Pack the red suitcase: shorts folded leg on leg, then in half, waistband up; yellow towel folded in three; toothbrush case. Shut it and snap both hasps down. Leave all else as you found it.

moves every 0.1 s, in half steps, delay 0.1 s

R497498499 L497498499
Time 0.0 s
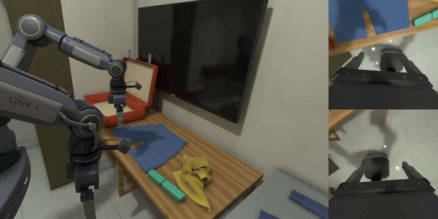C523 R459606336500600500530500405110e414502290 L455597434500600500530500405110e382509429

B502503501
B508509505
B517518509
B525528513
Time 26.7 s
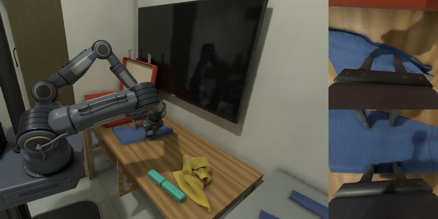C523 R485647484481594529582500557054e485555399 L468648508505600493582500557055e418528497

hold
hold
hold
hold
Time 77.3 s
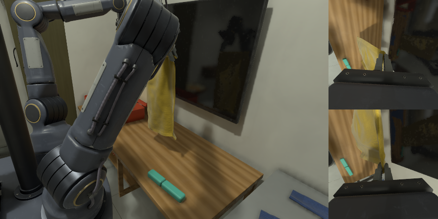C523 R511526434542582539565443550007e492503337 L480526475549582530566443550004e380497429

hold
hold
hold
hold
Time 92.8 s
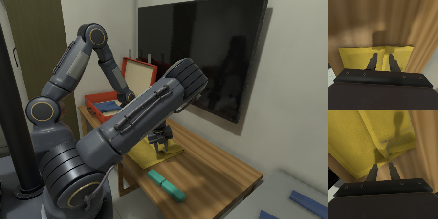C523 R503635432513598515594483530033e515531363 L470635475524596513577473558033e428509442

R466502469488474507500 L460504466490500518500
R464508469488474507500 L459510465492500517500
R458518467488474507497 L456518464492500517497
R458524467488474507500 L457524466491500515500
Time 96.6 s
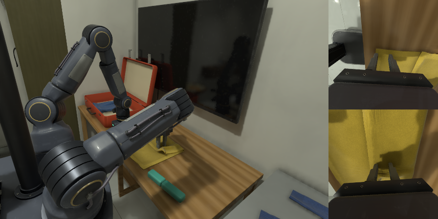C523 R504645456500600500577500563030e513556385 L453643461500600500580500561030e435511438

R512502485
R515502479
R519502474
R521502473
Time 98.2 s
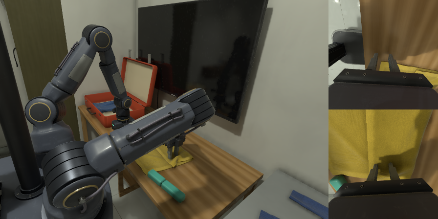C523 R520646435500600500577500563030e524550367 L453643461500600500580500561030e435511438

R504498491
hold
hold
hold
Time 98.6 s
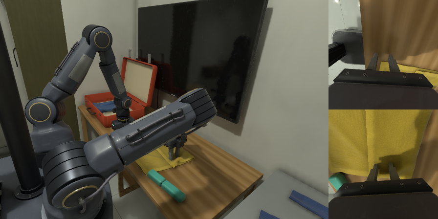C523 R520646434500600500577500563030e524550366 L453643461500600500580500561030e435511438

R496492498 L501500497
R493486497500502500500 L502500496
R487476494500504500500 L506498494500502500500
R478470488500504500500 L510498494
R467474478500504500500 L514500491500504500500
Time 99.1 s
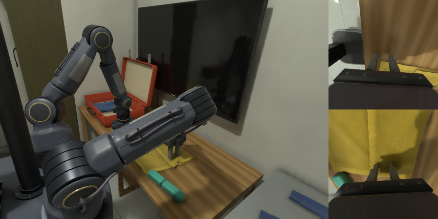C523 R518643433500600500579500562030e523546364 L454643460500600500580500560030e435512437

R459482469500506500500 L516500488500504500500
R452488462e497474481 L518500487500504500500
R444490457500504500500e495474482 L518500487500504500500
R443494455e492474484 L519500488500504500500
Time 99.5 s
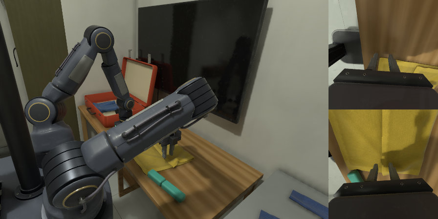C523 R509639427500600500581500559030e522539360 L458643458500600500582500558030e438512435

R443498455500502500500e491476486 L519500488500504500500
R447506458500502500500 L517498489500504500500
R451512460500502500500 L516498488500504500500
R461516465 L514500489500504500500
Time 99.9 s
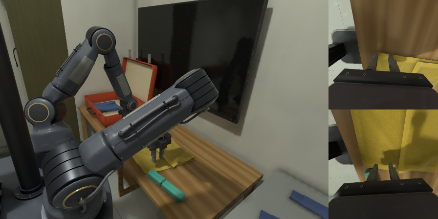C523 R497640417501600500582499558030e520534358 L462643455500600500583500555030e440513433

R470518472498502501500 L512500493
R480514480 L507500496
R488508489 L503500498501502497500
R494504494 L501498497
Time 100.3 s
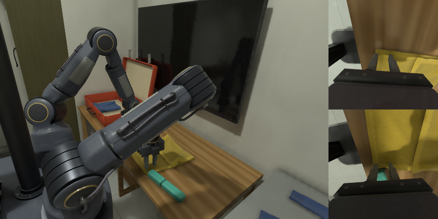C523 R492643412500600500582500557030e519534359 L464644454500600500584500554030e441513432

L499498498500500500500
hold
hold
R499500498 L497502499
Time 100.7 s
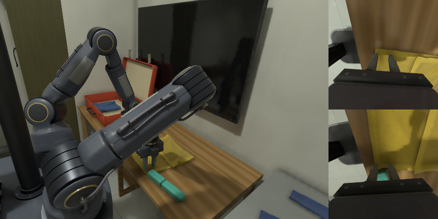C523 R492644412500600499582500557030e519534359 L464644454500600500585500553030e441513432

R497504499 L497504499
R496510498 L494510499
R496514498 L494514499
R496518498 L494516499
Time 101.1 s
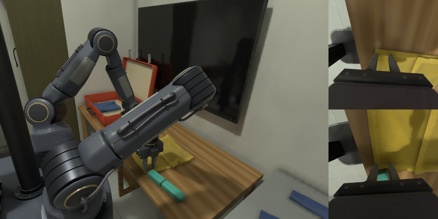C523 R491645412500600499582500557030e519535361 L464645454500600500584500554030e442515433

R496518498 L496514498
R496512498 L496512498
R496506498
L497504499
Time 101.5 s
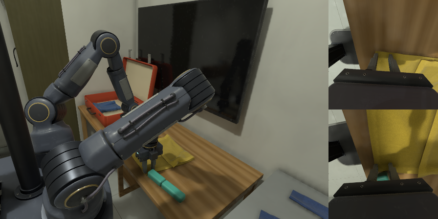C523 R491648412500600500582500557030e519536362 L463648454500600500585500553030e443516434

hold
hold
R497506499500500500494 L497504499500500500495
R500506500500500500490 L500504500500500500490
R501506502501500502490 L501504502500500500490
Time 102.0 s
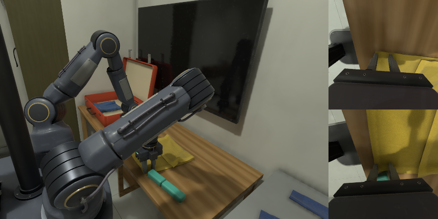C523 R491648412501600500582499557030e519536362 L463648454501600500585499553026e443516435

R502506503501500502490 L502504503500500500490
R504506502500500500490 L502504503
R503506501498500501490 L501504502501500502496
R503506501498500501496 L502504503
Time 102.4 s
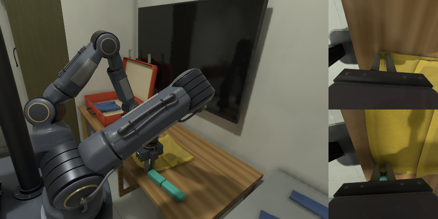C523 R492648412500600500582500557011e520537362 L464648454501600500585500553013e444516434

R503506501500500500495 L501504502500500500493
R504506502500500500495 L504504502500500500494
R507506503500500500495 L504504502
L504504502
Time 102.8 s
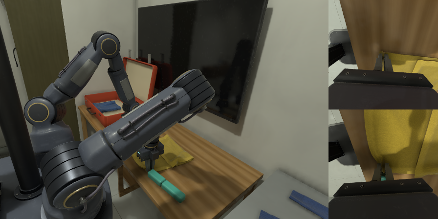C523 R492648413500600500582500557010e520537362 L465648455500600500585500553005e444517434

R506506501 L504504502
hold
hold
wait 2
R501506497500502500490
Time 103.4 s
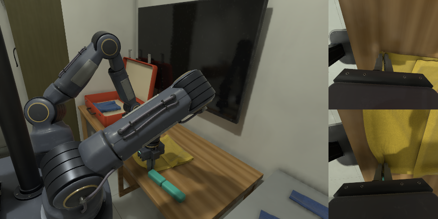C523 R493648413500600500582500557005e520537362 L465648455500600500585500553005e444517434

hold
hold
R502498499 L503498501500500500500
R503490501498500501500 L504492502
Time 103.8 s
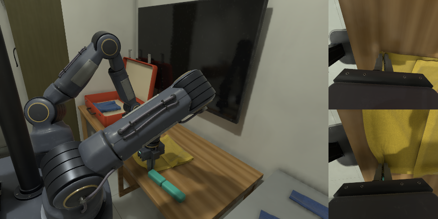C523 R493648413500600500583500556004e520537361 L466648455500600500585500553005e444517434

R509482504 L509482504498500501500
R514474508497500502500e508500486 L513472506497500502500
R521466510496500505500e512502481 L522464512498500504500
R527462513496502505500e510502482 L530462517496500505500
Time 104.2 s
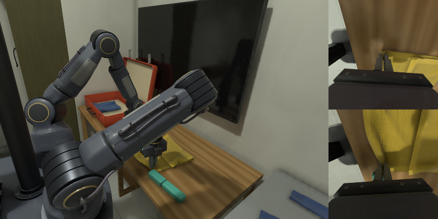C523 R496643415498600498583503556004e521537358 L469643457498600498585503553005e443515432

R533462515496502505500 L535462518496500505500
R535464518496502505500 L534464521496500505500
R535466518496500505500 L534464521497502507500
R535468518496500505500 L537466521497502507500
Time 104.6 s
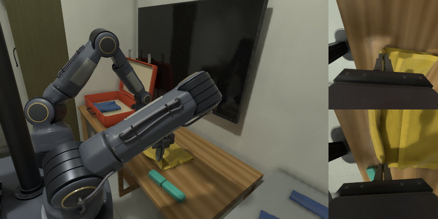C523 R504635419494600495583508555004e523537356 L477635462494600495585508553005e443515431

R536472520496502505500 L539470520496500505500
R538476519496502505500 L537474521496500505500
R539482520494502506500 L540484522494500506500
R541492519494502506500 L543494523494500506500
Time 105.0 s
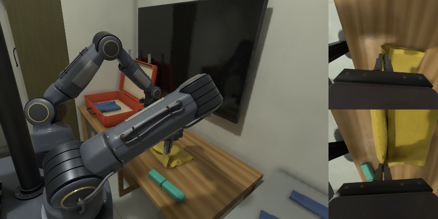C523 R512630423489599492583513554004e523539357 L486629466489599492584514552005e447519433

R541504519496500505500 L541504524496500505500
R538514519496500505500 L538512523496500505500
R536518520496502505500 L537520521496500505500
R536522520496502505500 L539522520496500505500
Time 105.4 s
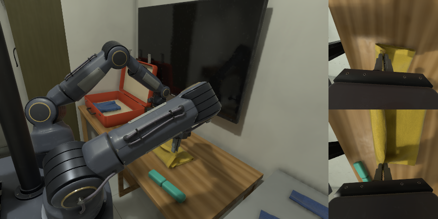C523 R521632428485598489583519553004e525546361 L495632472485598488584519552005e454529437

R535524518495502503500 L536524520496500505500
R534526516495502503500 L534526521496500505500
R531528516496502505500 L533530519496502505500
R529528515496500505500 L531530516498502504500
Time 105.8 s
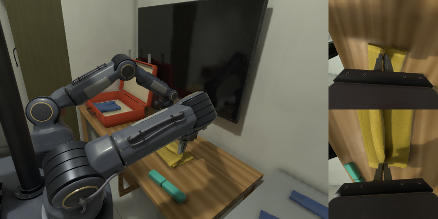C523 R529638432481597486583523551004e525554368 L503638476481597485583524550005e460542442

R524524511496500505500 L525526513497500502500
R517520508498502504500 L515522509497500502500
R510516505 L509516506
R504510502498500501500 L504508502
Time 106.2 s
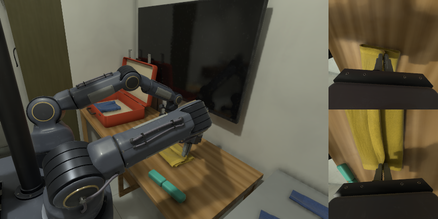C523 R534643434479596484583527550004e524561372 L507643479478596483583527550005e463552445

L503502501500500500500
hold
hold
hold
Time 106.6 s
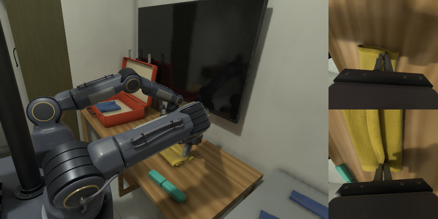C523 R534643434478596483582527550004e524562373 L507643479478596483582527549005e463553446

R500498500 L500498500
R503498501500500500510 L501498502500500500509
R504498502 L501498502
R504498502500500500520 L504498502500500500519
R505498504502500499500 L507498503502500499500
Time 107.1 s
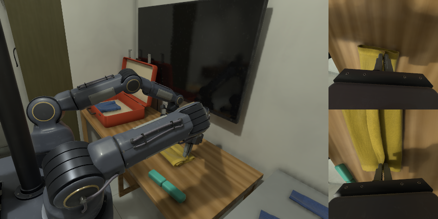C523 R535643435478596483582527550013e524562374 L508643479478596483582527549005e463555446

R508496505502500496517 L508496505502500496525
R510496505503500493500 L509496506504500495500
R511496507505500492500 L511496507505500492500
R513496509506500491500e503502493 L514498508508500490500
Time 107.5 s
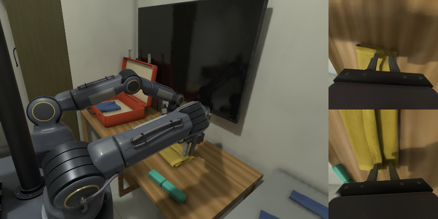C523 R537643436482597486583523551030e523562374 L511643481482597486583523550030e463554446

R515496509508500490500 L514498508510500489500
R518498510510500489500 L515498509510500489500
R516498511510500489500 L517496513507500489500
R516496511510500489500 L517496513507500489500
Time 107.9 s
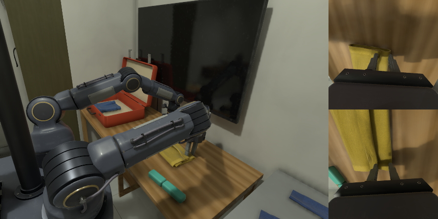C523 R541643439490599492585513552030e524561372 L515643483490599492585513551030e463552445

R518494510507500489503 L516494511510500489500
R516490511508500490500 L515488509508500490500
R514484510506500491506 L514482508506500491506
R509476504506500491500 L509476506506500491500
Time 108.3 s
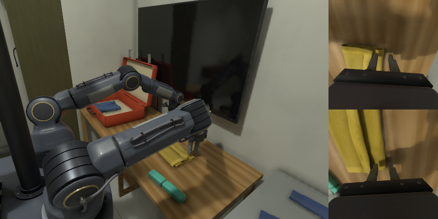C523 R545641441497600497585504552036e524558371 L518641486497600497585504552030e463550444

R504468502505500492504 L504470502505500492510
R498466497 L496466498504500495500
R492468495502500499500 L494468494
R492480495 L495480496
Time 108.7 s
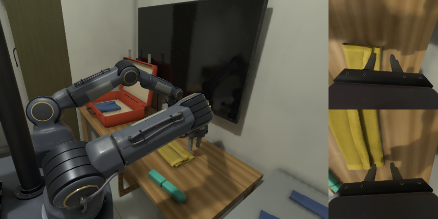C523 R545634441500600500585500552040e524553369 L519634486501600500586499552040e461543442

hold
L497498499
hold
R499498498
R496496498501500497500 L497498495501500497500
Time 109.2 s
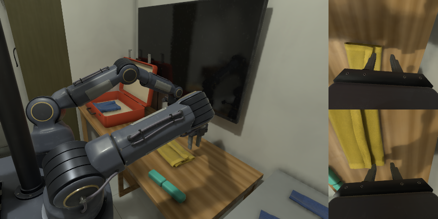C523 R545633441500600500585500552040e524552368 L518633486500600500586500552040e461542442

R493496497504500495500 L495496492502500496500
R487492494506500491500 L493490488505500492500
R481490493509500487500 L489488483508502486500
R474488493510500482500 L485488476512502481500
